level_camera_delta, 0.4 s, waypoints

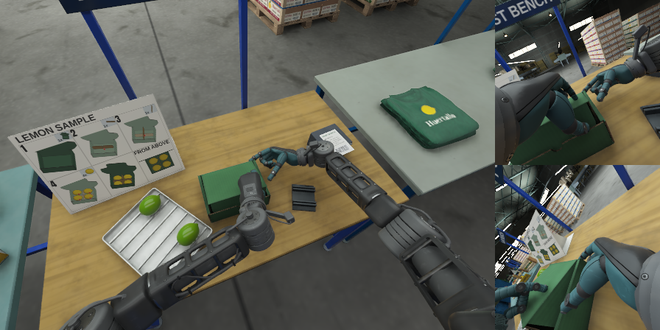R 46 655 422, -79 18 -59, -56 20 81, 67, tips 15 -12 123, 15 98 126, 6 43 74, -10 40 66. L 29 625 330, 11 90 41, 24 38 -89, 37, tips 16 -11 124, 15 -84 125, 6 -44 74, -10 -40 66. Camera 728, 0 83 55, 100 0 0

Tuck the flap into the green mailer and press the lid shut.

R501499500501500500503t500501500i500507498m500500500r500500500 L505511487469500489499t499500500i500503500m500500500r500500500
